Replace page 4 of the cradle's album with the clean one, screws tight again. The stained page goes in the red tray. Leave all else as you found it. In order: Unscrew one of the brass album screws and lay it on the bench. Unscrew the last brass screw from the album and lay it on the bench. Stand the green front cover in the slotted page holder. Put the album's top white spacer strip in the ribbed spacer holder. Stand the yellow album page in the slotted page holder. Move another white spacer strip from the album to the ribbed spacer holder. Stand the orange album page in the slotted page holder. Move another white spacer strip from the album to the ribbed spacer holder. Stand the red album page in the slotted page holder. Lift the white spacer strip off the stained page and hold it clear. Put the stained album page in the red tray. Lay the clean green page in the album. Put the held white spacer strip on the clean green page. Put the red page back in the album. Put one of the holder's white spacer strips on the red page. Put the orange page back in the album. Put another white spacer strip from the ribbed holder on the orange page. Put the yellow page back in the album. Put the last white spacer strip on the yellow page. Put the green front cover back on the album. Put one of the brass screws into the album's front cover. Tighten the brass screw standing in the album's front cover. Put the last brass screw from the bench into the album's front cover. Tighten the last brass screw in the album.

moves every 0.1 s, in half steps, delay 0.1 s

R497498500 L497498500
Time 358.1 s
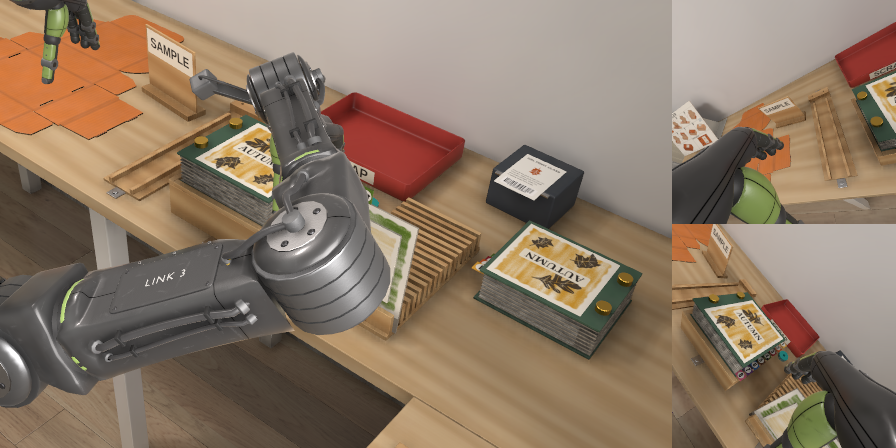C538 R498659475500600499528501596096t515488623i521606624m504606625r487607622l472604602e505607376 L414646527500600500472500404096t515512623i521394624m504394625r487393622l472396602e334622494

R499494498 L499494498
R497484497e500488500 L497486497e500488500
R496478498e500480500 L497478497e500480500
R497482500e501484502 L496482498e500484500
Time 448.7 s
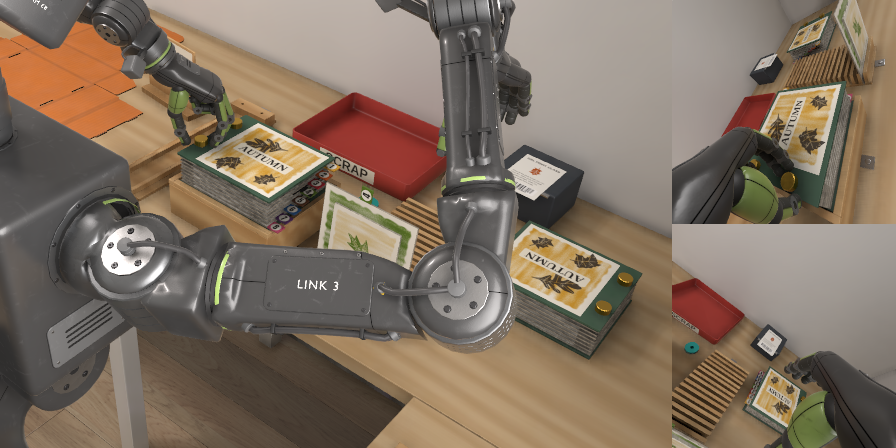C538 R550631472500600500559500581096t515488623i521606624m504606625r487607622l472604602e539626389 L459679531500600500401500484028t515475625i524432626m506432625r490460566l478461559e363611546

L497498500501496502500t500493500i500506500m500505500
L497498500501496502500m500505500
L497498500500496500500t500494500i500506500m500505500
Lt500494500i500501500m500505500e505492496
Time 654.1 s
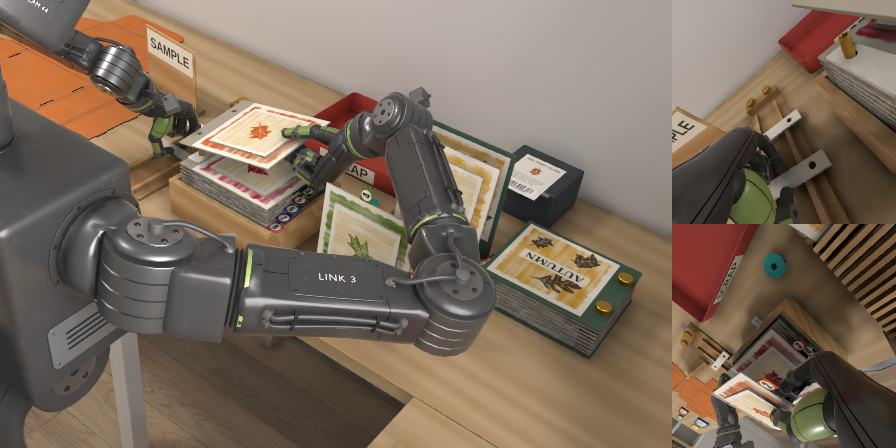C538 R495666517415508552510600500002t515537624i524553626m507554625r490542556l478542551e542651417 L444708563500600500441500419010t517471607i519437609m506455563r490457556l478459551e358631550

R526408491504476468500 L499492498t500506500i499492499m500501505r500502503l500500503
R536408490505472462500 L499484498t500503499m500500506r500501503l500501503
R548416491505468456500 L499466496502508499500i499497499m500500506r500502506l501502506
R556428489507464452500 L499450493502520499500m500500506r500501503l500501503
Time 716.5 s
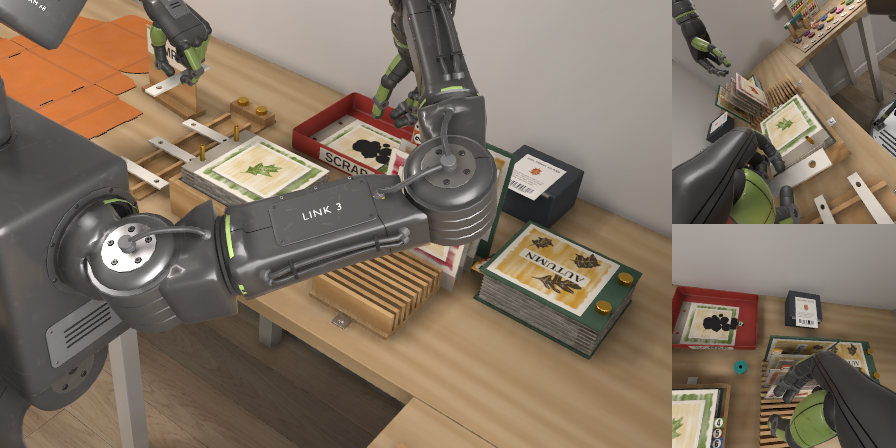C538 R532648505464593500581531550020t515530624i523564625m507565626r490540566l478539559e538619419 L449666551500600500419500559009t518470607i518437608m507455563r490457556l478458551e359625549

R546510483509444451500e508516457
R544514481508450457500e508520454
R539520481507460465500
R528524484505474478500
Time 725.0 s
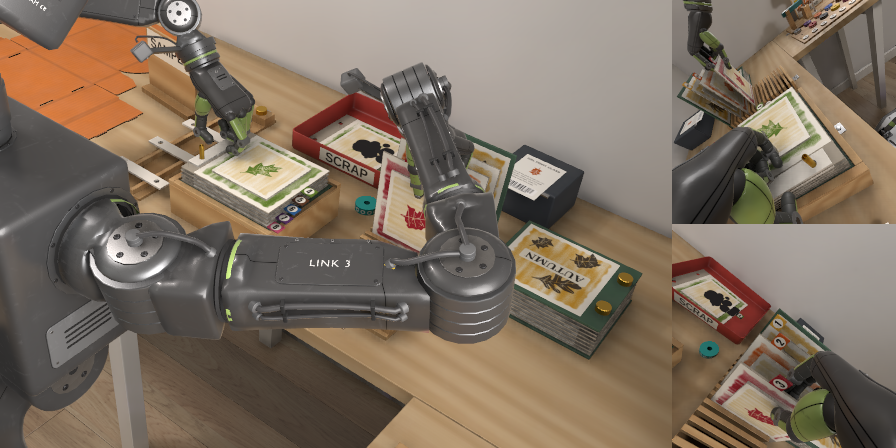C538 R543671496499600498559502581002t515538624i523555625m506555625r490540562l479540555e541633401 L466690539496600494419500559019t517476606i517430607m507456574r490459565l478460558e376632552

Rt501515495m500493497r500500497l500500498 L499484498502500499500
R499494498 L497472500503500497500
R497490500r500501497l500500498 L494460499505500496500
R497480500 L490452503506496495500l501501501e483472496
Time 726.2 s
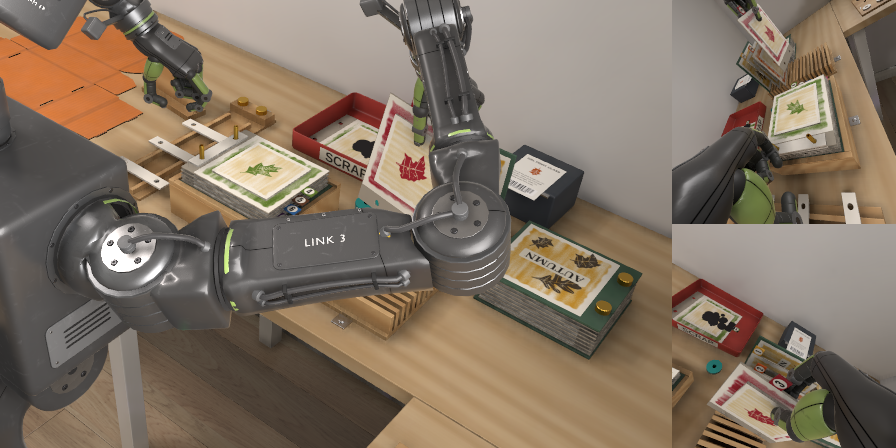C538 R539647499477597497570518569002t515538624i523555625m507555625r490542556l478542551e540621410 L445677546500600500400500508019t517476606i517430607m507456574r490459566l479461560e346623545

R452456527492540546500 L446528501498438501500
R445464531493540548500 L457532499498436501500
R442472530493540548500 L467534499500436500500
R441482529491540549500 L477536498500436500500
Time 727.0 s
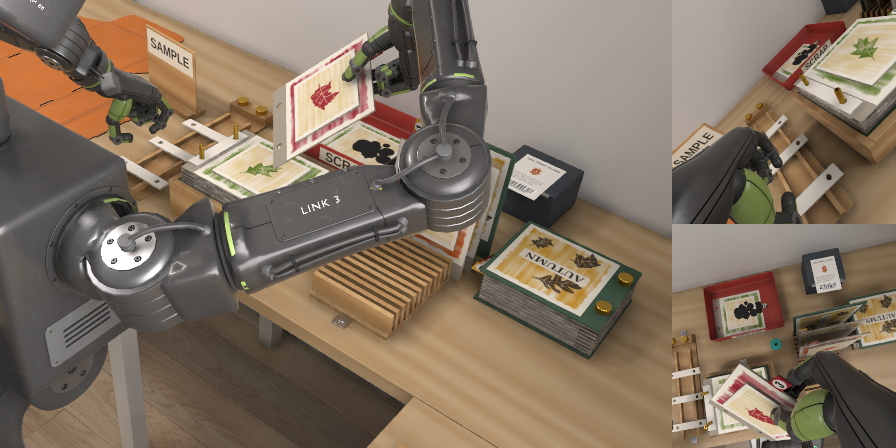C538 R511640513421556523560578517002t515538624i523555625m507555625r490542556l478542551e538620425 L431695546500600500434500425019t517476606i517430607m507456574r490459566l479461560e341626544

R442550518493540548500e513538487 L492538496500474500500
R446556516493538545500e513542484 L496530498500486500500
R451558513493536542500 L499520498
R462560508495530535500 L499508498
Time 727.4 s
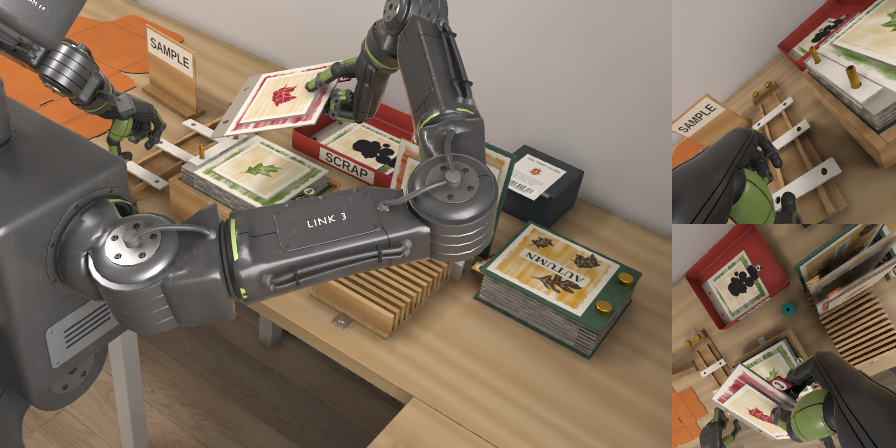C538 R499652517415531543534594499002t515538624i523555625m507555625r490542556l478542551e540628422 L431701546500600500441500419019t517476606i517430607m507456574r490459566l479461560e345629546

R471562503496522527500
R479562500497518521500
R483562498497516518500
R487558497497514515500
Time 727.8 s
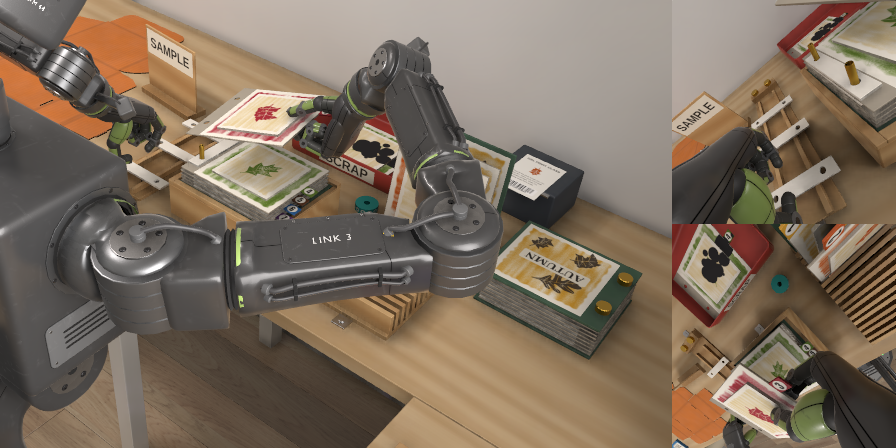C538 R495665518418519554519598493002t515538624i523555625m507555625r490542556l478542551e542637418 L431701546500600500441500419019t517476606i517430607m507456574r490459566l479461560e345629546

R490550498499510514500
R492536496501508510500
R495522497499506506500
R497510497
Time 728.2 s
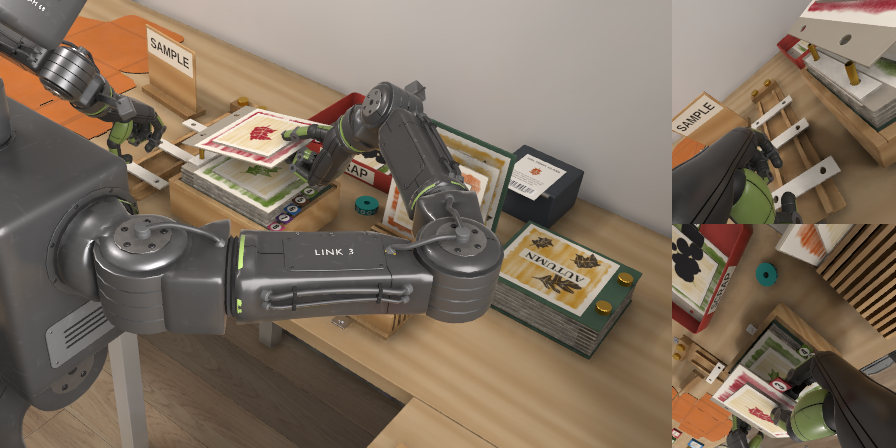C538 R494671517420514558512599492002t515538624i523555625m507555625r490542556l478542551e542641416 L431701546500600500441500419019t517476606i517430607m507456574r490459566l479461560e345629546

R499502498
R499498498500500500500
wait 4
L502500499
hold
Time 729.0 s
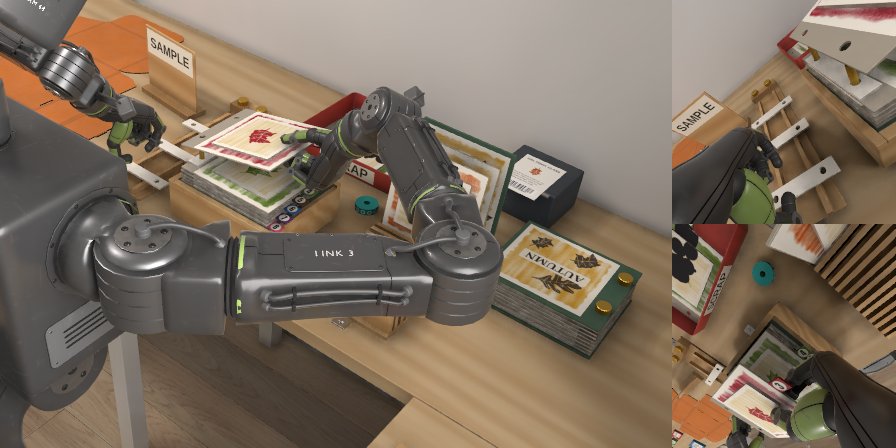C538 R494672517420515558512599491002t515538624i523555625m507555625r490542556l478542551e542642416 L431701546500600500441500419019t517476606i517430607m507456574r490459566l479461560e345629546

hold
hold
R499500498 L499504498
R499504498 L499512498501500502500
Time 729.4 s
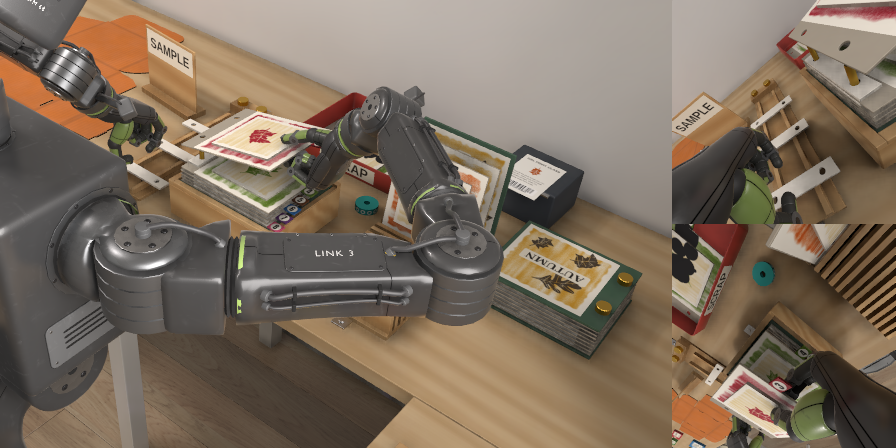C538 R494672517420515558512599492002t515538624i523555625m507555625r490542556l478542551e542642416 L431702546500600500441500419019t517476606i517430607m507456574r490459566l479461560e345629546

R497510497501502502500 L500520500
R496512495 L502526499
R496510495e501500494 L500526497
R497506497e500496497 L499522498500502500500
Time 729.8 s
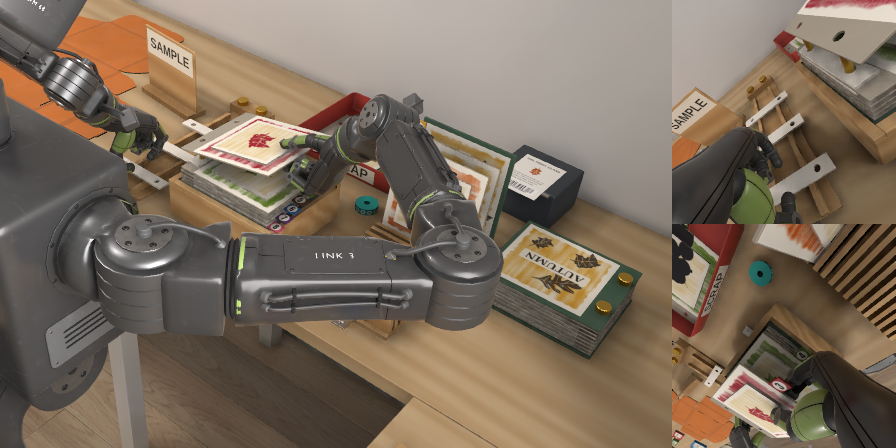C538 R493675517420514559511599492002t515538624i523555625m507555625r490542556l478542551e542643415 L431708546499600500441500419019t517476606i517430607m507456574r490459566l479461560e348632548

R499504498 L499514498e498520501
R499504498 L499508498e496520501
R499504498
R500504500 L500500500
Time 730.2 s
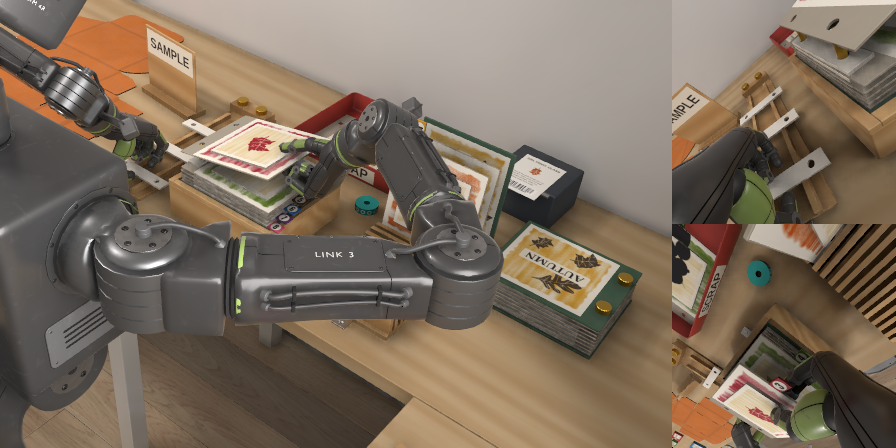C538 R493676517420514559511599492002t515538624i523555625m507555625r490542556l478542551e542642415 L431709546500600500440500420019t517476606i517430607m507456574r490459566l479461560e347635548

R500502497 L499500498
R498502494
R497502497502502499500
hold
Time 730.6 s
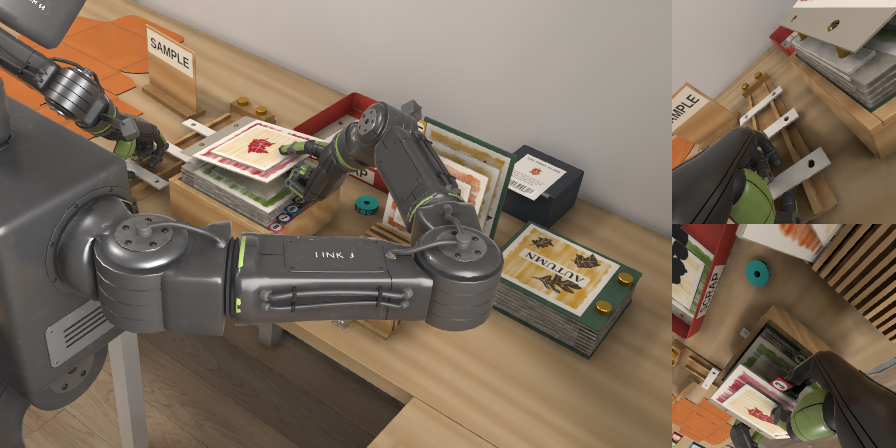C538 R493677517421514559511599492002t515538624i523555625m507555625r490542556l478542551e542643415 L431710546500600500440500420019t517476606i517430607m507456574r490459566l479461560e347635548

hold
hold
R500502497500498500500 Lt500495500i500505500
R500506497499496498500
R499508498497496497500 Li500505500
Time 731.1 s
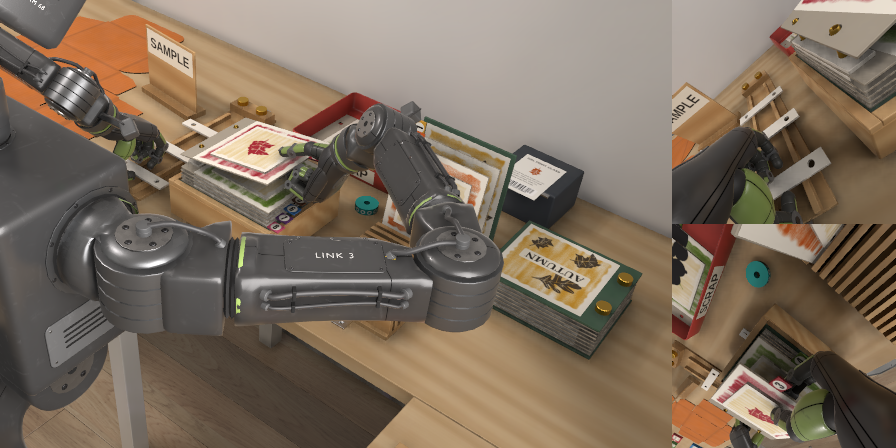C538 R493678517420514559512599492002t515538624i523555625m507555625r490542556l478542551e542643415 L431710546500600500440500420014t517473607i517434608m507456574r490459566l479461560e347635548

R500508500497496497500 Lt500498500i500505500
Li500505500
Lt500498500i500505500
Lt500501499i500501499
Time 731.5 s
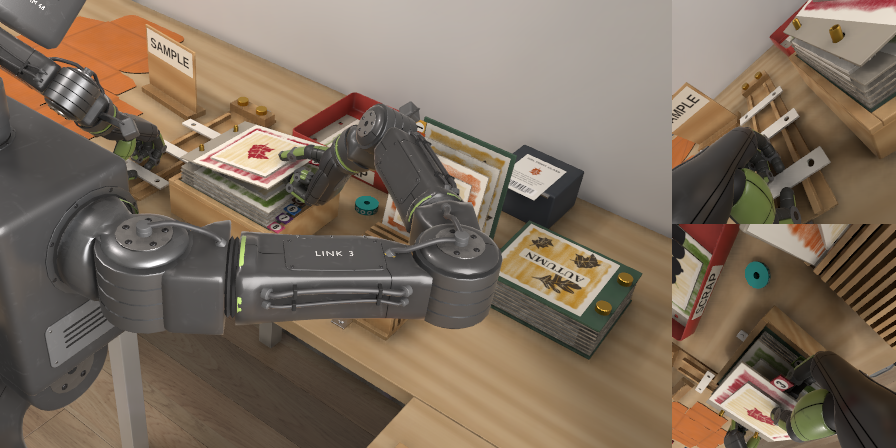C538 R493679517419516557513599491002t515538624i523555625m507555625r490542556l478542551e542643416 L431710546500600500440500420010t517471607i518438608m507456574r490459566l479461560e347635548

Rt502515494i499492497m499492496r500501499 Lt500498498i500502498m500500499r500500498l500500498
Lt501495497i501504497m500500497r500500497
Lt501496499l501500497
Lt500495499i501506498m500500497r500500497l501499497
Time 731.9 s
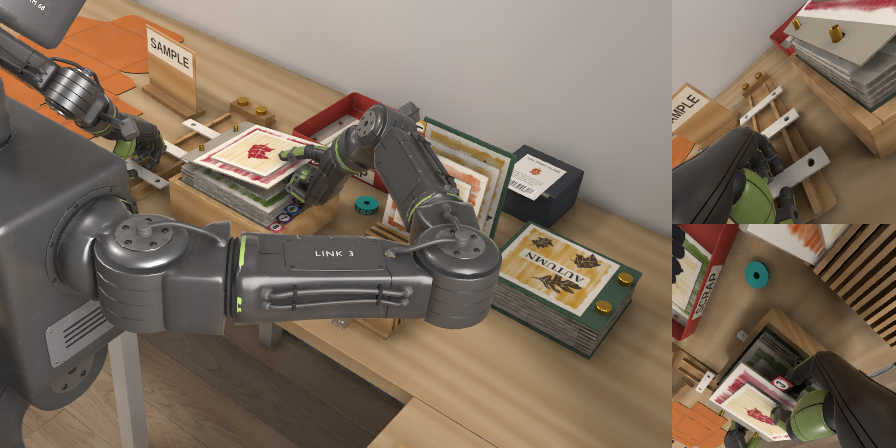C538 R493679517419516557513599491002t515538624i524555625m507555625r490543556l478542551e542643416 L431710546500600500440500420009t518470606i518437607m507456571r490459564l479461557e347635548

Li501507497m500500497r500500497
Lt500495498m500500497r500500497l500500498
Li501507497m500500497r500500497l500500498
hold
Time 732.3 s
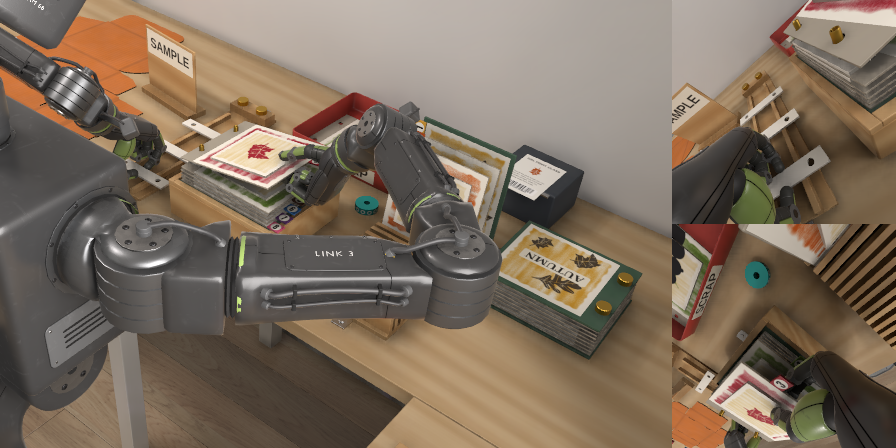C538 R493679517419516557513599491002t515538624i524555625m507555625r490543556l478542551e542643416 L431709546500600500440500420009t518470606i518437608m507456568r490460560l479460554e347635548

Lm500500497r500500497l500499498
R500498497
Lm500500497r500499498l500499498
hold
R502498499
Lm500499498r499499499l500499499
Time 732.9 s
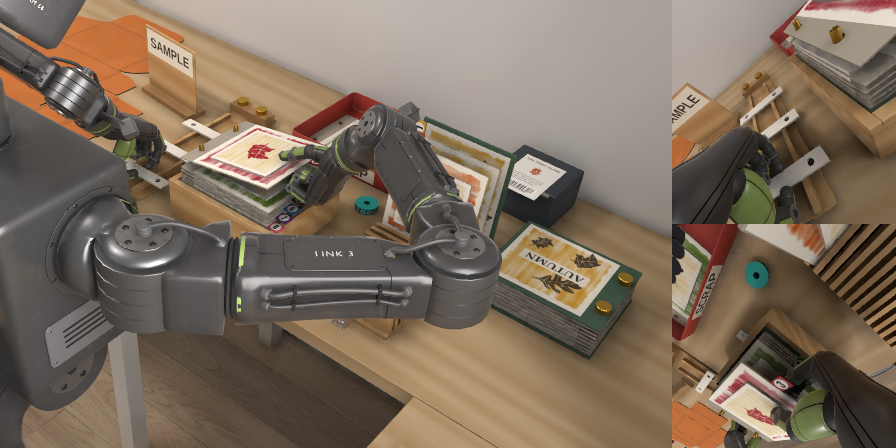C538 R493679517419516557513599491002t515538624i524555625m507555625r490543556l478542551e542643416 L431709546500600500440500420009t518470606i518437608m507456564r490459557l478459552e347635548

hold
R500496497495498494500t501507498i499496499m499496499 L500498500
R502494499489498483500t500499500i500499500m500499500 L500496500r500499499
R509492505483496473500t500498500i500502500m500502500 L499488498
R519492510480496470500t500496500i500504500m500504500 L499478498
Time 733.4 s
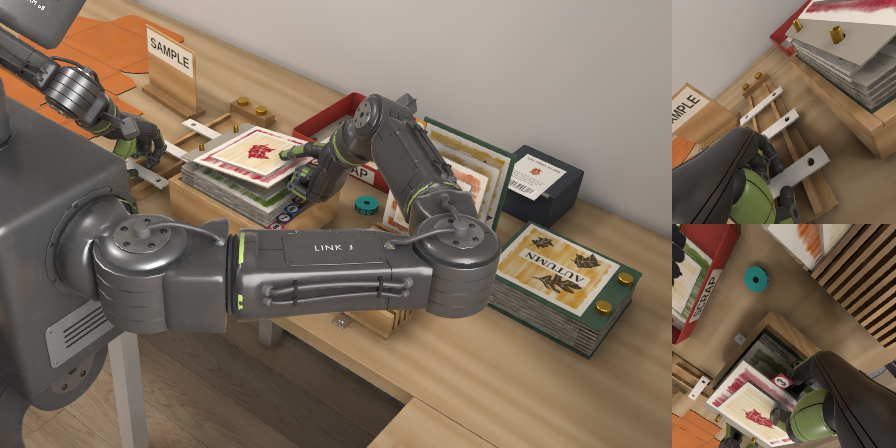C538 R495679518422533553527595482005t515536624i524556626m507556625r490543556l478542551e542639420 L431708546499600500440500420009t518470607i518437608m507455562r490457556l478458551e347634548

R526494515481496474500t500493499i500509499m500510499r500499502l500499501 L499464498
R531496518486496480500t500493500i500509499m500508500r500498506l501498505 L502452499500502500500
R534500513493496488500t500496500i500505500r500499504l500499504 L504444499500510500500
R534506503496498495500r500497504l501498504 L507440502500520500500
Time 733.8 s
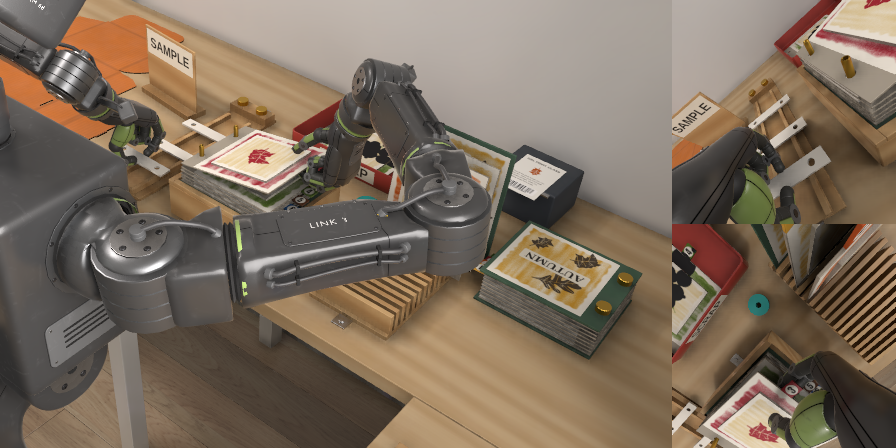C538 R501679521425546548539589475020t515530624i524565625m507565625r490541560l478540554e540635428 L431700546499600500438500422009t518470607i518437608m507455562r490457556l478458551e344631546

R529512494499498498500r500499505l500499504 L512440505500532500500
R522516492i500499500l501499504 L516442507500544500500
R513520494 L518444509500550500500e480478485
R507522496r500500502 L519444510500554500500
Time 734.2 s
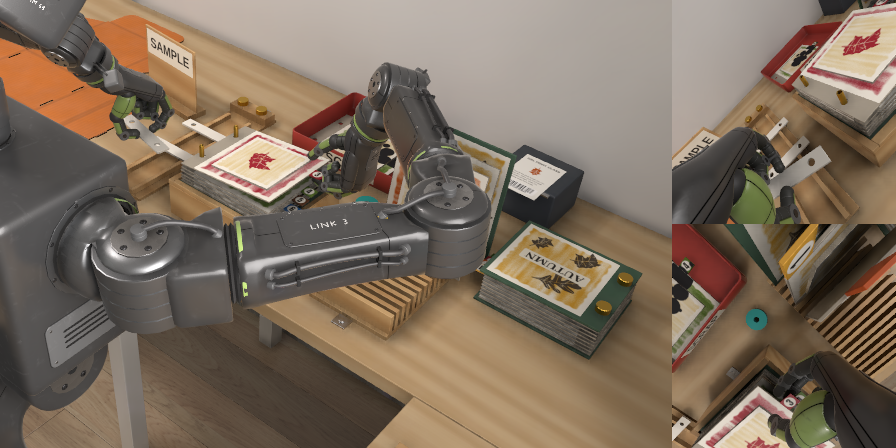C538 R506683520425547547540588475020t515530624i524564626m507565625r490540565l479539559e540637427 L435688548499600500418499443009t518470607i518437608m507455562r490457556l478458551e339627543

R506520495l500500501 L519450510500554500500
R509514492r500500501 L521458506502556499500
R513506487 L521468503502556499500
R516498484e503494487 L523476502500556500500
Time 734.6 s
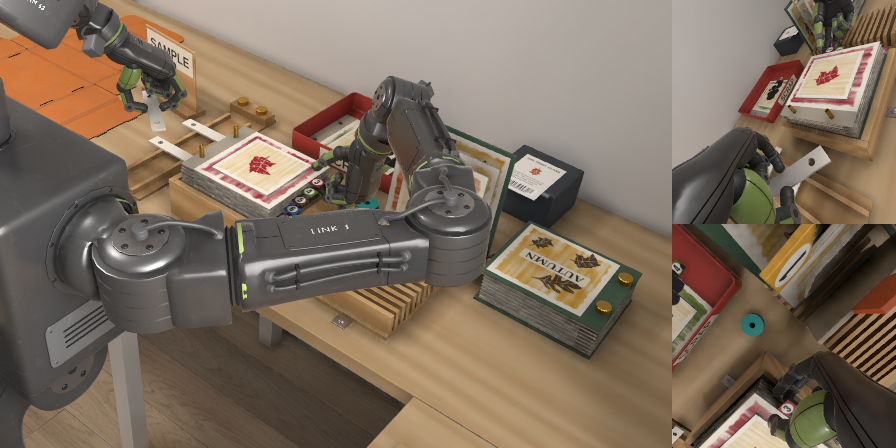C538 R508687519425547547540588475020t515530624i524564626m507565625r490540566l479539560e541638426 L439679550500600501402500480009t518470607i518437608m507455562r490457556l478458551e340625543

R517480486 L523480502500556500500
R512456490 L521484500502556499500
R505434493 L521486500502556499500
R500416497 L521484500500554500500
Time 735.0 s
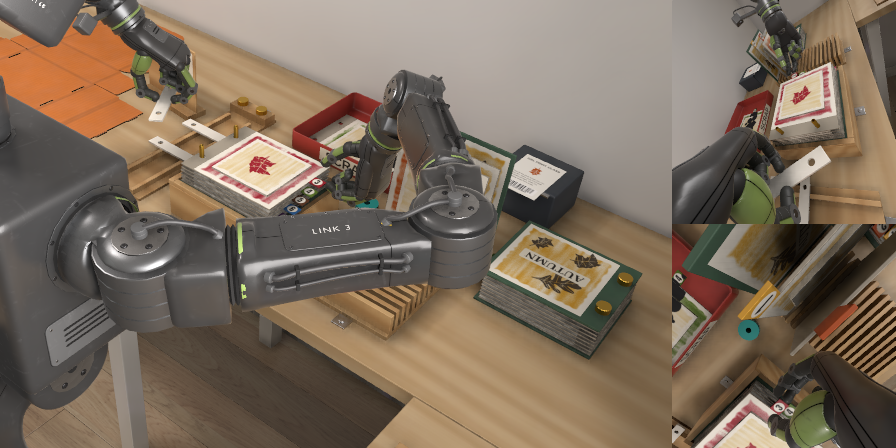C538 R511677517425547547540588475020t515530624i524564626m507565625r490540566l479539560e541635423 L445675551500600501403500526009t518470607i518437608m507455562r490457556l478458551e347626546

R500408497 L521484500500552500500
R500406497500498497500e491458508 L518486500500548500500e551500515
R507418496502490490500e489458512 L514488498500538500500e542498509
R520430493503474479500e487462516 L510490499502526499500e529498507
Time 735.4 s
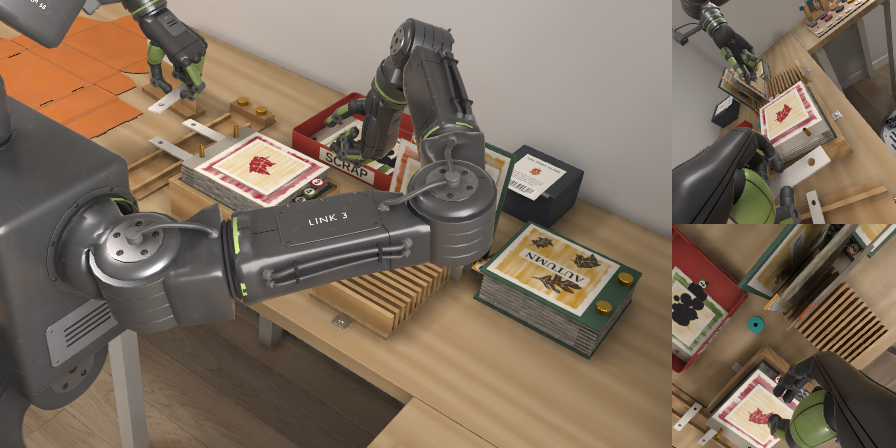C538 R513659516425551543546586478020t515530624i524564626m507565625r490540566l479539560e539626424 L449673551500600500416500555009t518470607i518437608m507455562r490457556l478458551e357626549

R532444491507460468500 L504492499502516499500
R539456491509450458500 L502496499
R545462488508446454500
R547462487509444451500
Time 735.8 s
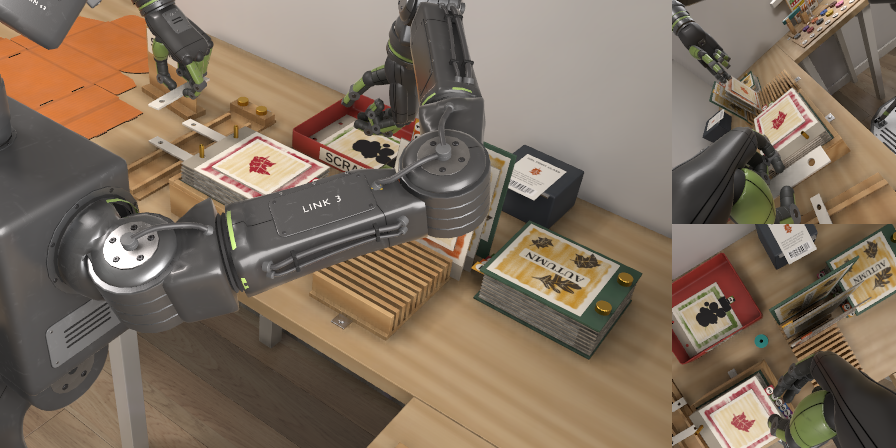C538 R523650514432571520573568505020t515530624i524564626m507565625r490540566l479539560e537620427 L449672551500600500419500559009t518470607i518437608m507455562r490457556l478458551e359626550

R545470488510444453500 L499498498500500500500
R545484488510444453500e497482487
R548494486509446451500e502490477
R548500486509446451500e507502474
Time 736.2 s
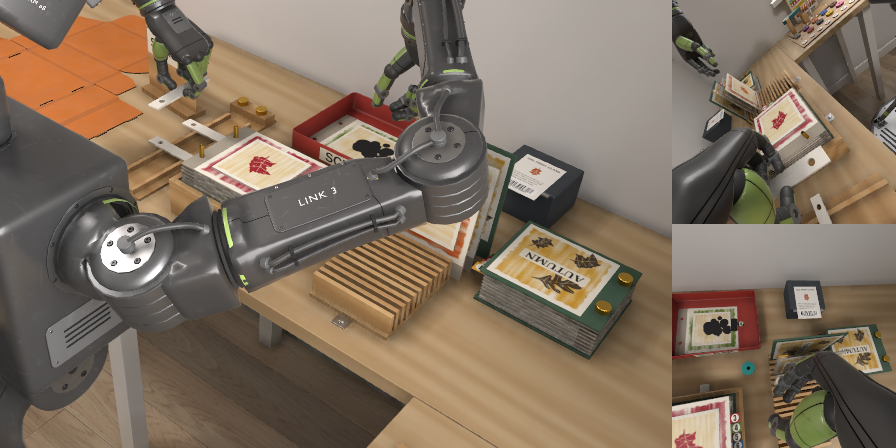C538 R532648511453588503583543537020t515530624i524564626m507565625r490540566l479539560e536616425 L449672551500600500419500559009t518470607i518437608m507455562r490457556l478458551e359626550

R548504486510444453500e509508464
R548506486510444453500e511514460
R547510484510448455500
R543518483508454460500
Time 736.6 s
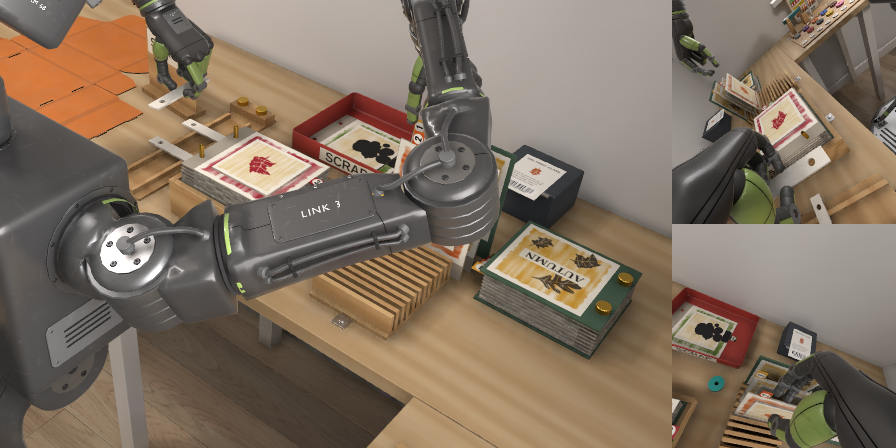C538 R544650508486599497569512571020t515530624i524564626m507565625r490540566l479539560e539619417 L449672551500600500419500559009t518470607i518437608m507455562r490457556l478458551e359626550

R534522485505468472500
R523524486504484486500
R511520491
R503508495500500500500
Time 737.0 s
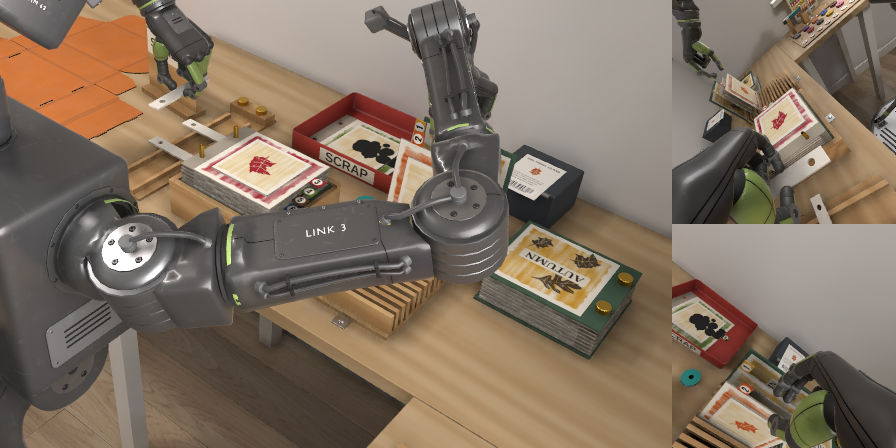C538 R550655506499600499559501581020t515530624i524564626m507565625r490540566l479539560e540624411 L449672551500600500419500559009t518470607i518437608m507455562r490457556l478458551e359626550

R499500498
hold
hold
hold
R497512500 L506500492
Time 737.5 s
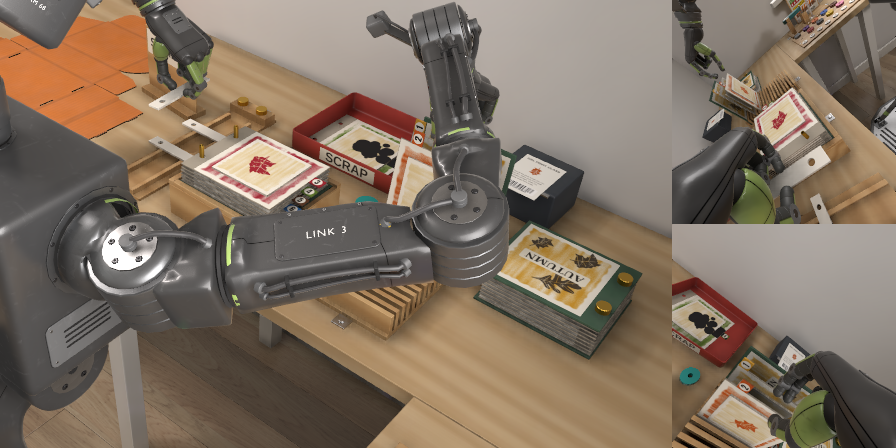C538 R550655506499600499559502581020t515530624i524564626m507565625r490540566l479539560e540624411 L449672551500600500419500559009t518470607i518437608m507455562r490457556l478458551e359626550

R496524501 L518504485500502503500
R496534501 L533508475498502504500
R496536501 L547512466497502505500
R496532498 L552514462497504505500
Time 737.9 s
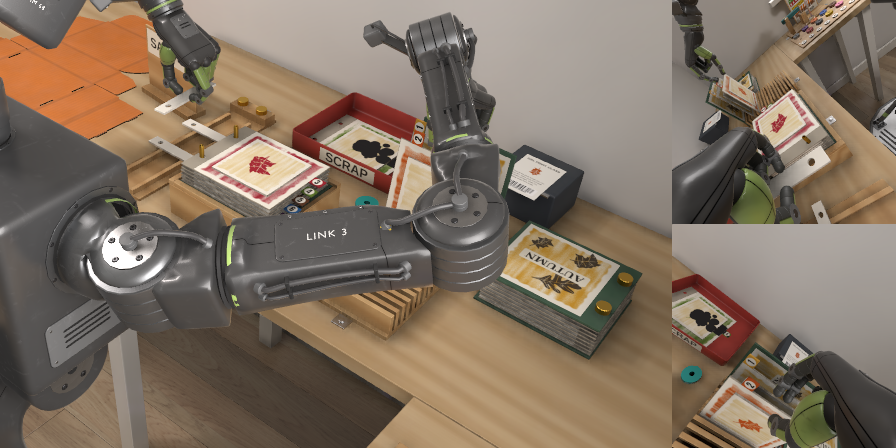C538 R550662506499600499559502581020t515530624i524564626m507565625r490540566l479539560e541626411 L456674546498600499420499560009t518470607i518437608m507455562r490457556l478458551e366626551

R496524495 L547514463497504505500e557496502
R492520491e501502492 L537516469e543498501
R488526486497500500500 L526516478e530504501
R490522488 L517518489e517508502
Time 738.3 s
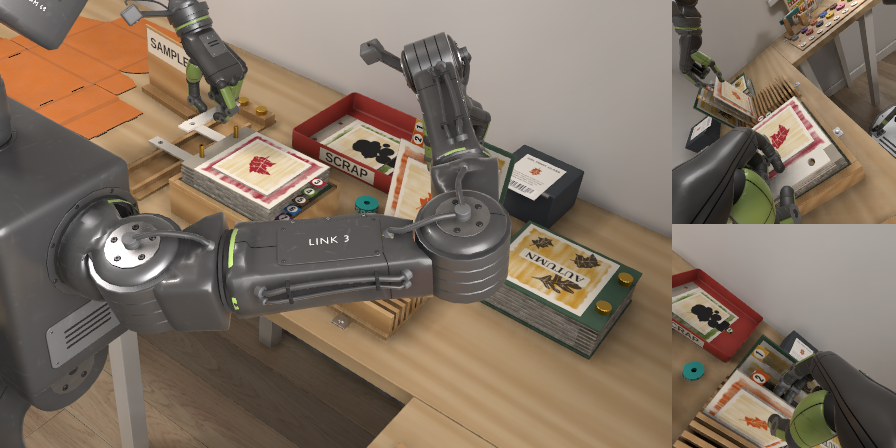C538 R549667505499600499559501581019t515530624i524564626m506563625r490540566l479539560e541628408 L464678540495600498421497561009t518470607i518437608m507455562r490457556l478458551e375626551

R488520489498500501500 L508518494e511508501
R491516489 L503514495e508504501
R492512491 L502508496
R495504494 L499502498t499496498
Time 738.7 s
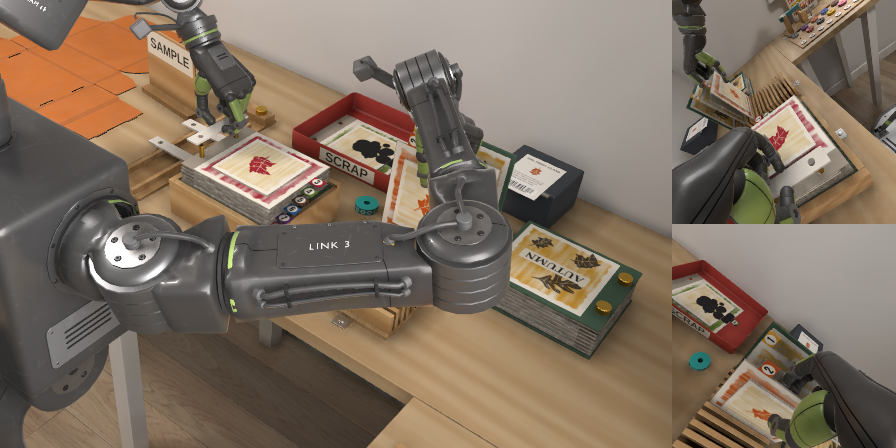C538 R547671502499600498559502581020t515530624i524564626m506564625r490540566l479539560e541629406 L467681539495600498421498561009t518470607i518437608m507455562r490457556l478458551e377627551

hold
hold
hold
L499502498497500500500
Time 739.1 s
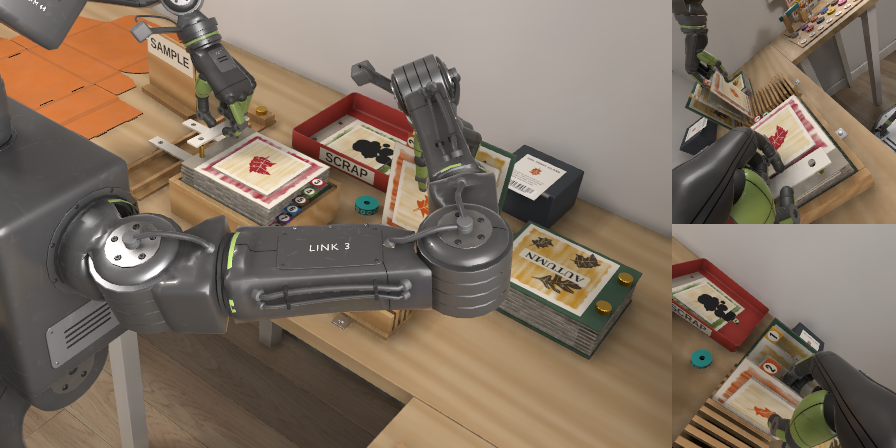C538 R547672502499600498559502581020t515530624i524564626m506565625r490540566l479539560e541629406 L466682539495600498421498561009t517470607i518437608m507455562r490457556l478458551e377627551

L497504500
L498506501
L498506501499498498500
hold
